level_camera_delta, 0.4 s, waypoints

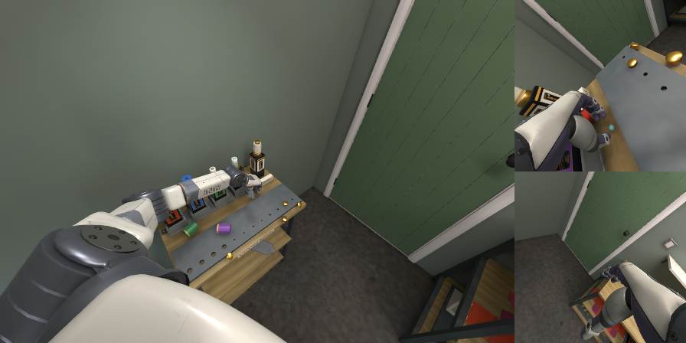R 587 372 -4, 0 100 0, 53 0 85, 96, tips 15 -12 123, 21 106 124, 4 106 125, -13 107 122, -28 104 102. L -22 719 587, -8 99 9, -79 -1 -62, 26, tips 15 -26 125, 24 -67 125, 6 -68 126, -10 -40 66, -21 -39 60. Base. Head 32 44. Camera 764, 0 69 72, 100 0 0

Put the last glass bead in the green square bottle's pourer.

R500500500 L499522502500500500497t500499499i500501500m500503500r499500500l500500500 B500500500
